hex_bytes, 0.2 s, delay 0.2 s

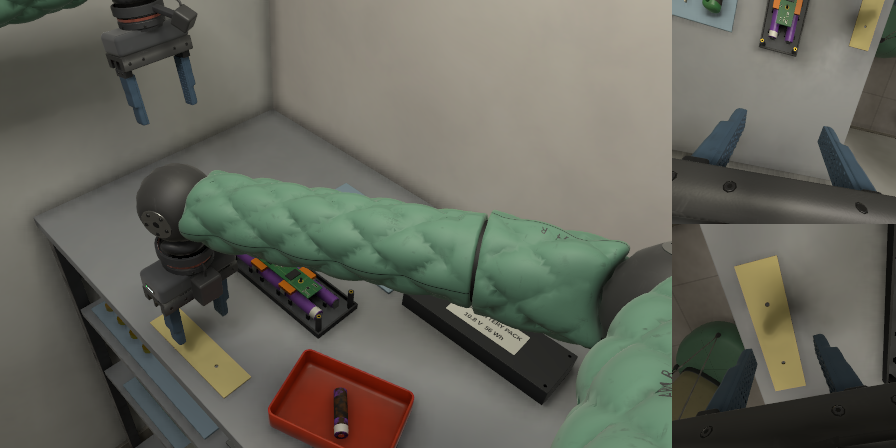R -162 641 512, 0 100 0, 70 0 72, 59. L -237 470 778, 15 98 -14, -69 0 -72, 74. Base. Camera 698, 2 67 74, 100 -4 0

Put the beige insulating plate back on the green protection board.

80080080080080080076480080080080080080052D800800800
